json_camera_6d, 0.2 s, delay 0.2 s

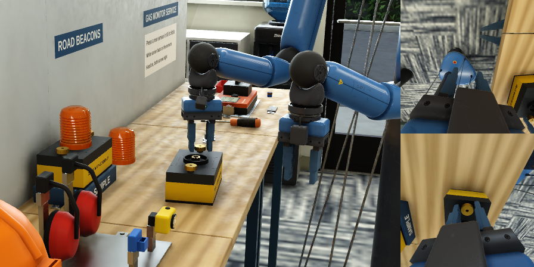R 0 31 1682, -3 96 27, 99 -1 16, 35. L 210 87 1392, -2 96 27, -91 -13 39, 43. Base. Camera 1426, 3 -96 -27
{"right": {"position": [0.000, 0.031, 1.682], "rotation": [-0.159, -0.274, 0.949, 0.987, -0.015, 0.161], "gripper": 0.035}, "left": {"position": [0.210, 0.087, 1.392], "rotation": [-0.408, 0.241, -0.881, -0.913, -0.132, 0.386], "gripper": 0.043}, "base": [0.000, 0.000, 0.000]}

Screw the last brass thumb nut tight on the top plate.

{"right": {"position": [0.000, 0.031, 1.682], "rotation": [-0.834, -0.175, 0.524, 0.551, -0.209, 0.808], "gripper": 0.035}, "left": {"position": [0.210, 0.087, 1.392], "rotation": [-0.408, 0.241, -0.881, -0.913, -0.133, 0.386], "gripper": 0.043}, "base": [0.000, 0.000, 0.000]}
